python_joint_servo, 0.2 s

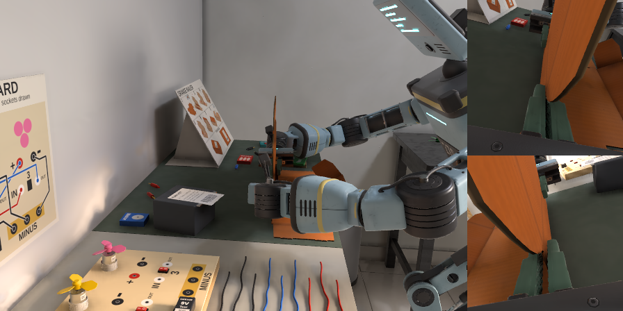R joints 91 31 -62 71 140 -59 98, 607 -56 832, -2 98 -17, 100 2 -5, 8. L joints 102 44 -79 72 -24 60 -93, 606 141 843, 0 -98 -22, -100 -1 1, 3. Torso joints 303. Base. Camera 575 1238 1232, 12 -96 -26, -99 -13 1
right.servo_j([1.589, 0.550, -1.085, 1.232, 2.447, -1.033, 1.703])
right.gripper.move(0.008)
left.servo_j([1.772, 0.763, -1.376, 1.263, -0.411, 1.055, -1.618])
left.gripper.move(0.003)
torso.move(0.303)
base.move(0.000, 0.000, 0.000)

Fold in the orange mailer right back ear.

right.servo_j([1.592, 0.574, -1.088, 1.251, 2.440, -1.038, 1.714])
right.gripper.move(0.045)
left.servo_j([1.768, 0.755, -1.376, 1.261, -0.413, 1.058, -1.627])
left.gripper.move(0.000)
